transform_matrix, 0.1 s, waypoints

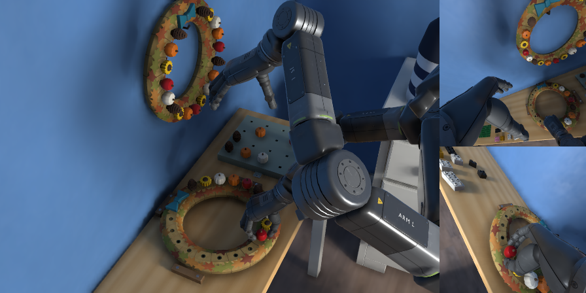R 462 -4 65, 0 0 -100, 96 26 0, 28, tips 15 25 124, 23 68 125, 5 67 126, -10 43 56, -22 42 51. L 500 -12 481, 0 0 -100, -100 0 0, 96, tips 15 12 123, 21 -106 124, 4 -106 125, -13 -107 122, -28 -104 102. Base. Camera 315 853 1139, 21 -72 -66, -97 -23 -5
right matrix: -0.264 0.965 0.002 0.462 0.965 0.264 -0.004 -0.004 -0.004 0.001 -1.000 0.065; gripper: 0.028; thumb: 0.015 0.025 0.124; index: 0.023 0.068 0.125; middle: 0.005 0.067 0.126; ring: -0.010 0.043 0.056; little: -0.022 0.042 0.051
left matrix: 0.001 -1.000 -0.003 0.500 -1.000 -0.001 0.001 -0.012 -0.001 0.003 -1.000 0.481; gripper: 0.096; thumb: 0.015 0.012 0.123; index: 0.021 -0.106 0.124; middle: 0.004 -0.106 0.125; ring: -0.013 -0.107 0.122; little: -0.028 -0.104 0.102
base: 0.000 0.000 0.000

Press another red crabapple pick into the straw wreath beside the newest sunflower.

right matrix: -0.264 0.965 0.001 0.462 0.965 0.264 -0.005 -0.004 -0.005 0.000 -1.000 0.072; gripper: 0.039; thumb: 0.015 0.019 0.124; index: 0.023 0.075 0.125; middle: 0.005 0.074 0.126; ring: -0.010 0.042 0.059; little: -0.022 0.041 0.053
left matrix: 0.001 -1.000 -0.001 0.500 -1.000 -0.001 0.001 -0.012 -0.001 0.001 -1.000 0.481
base: 0.000 -0.001 0.000
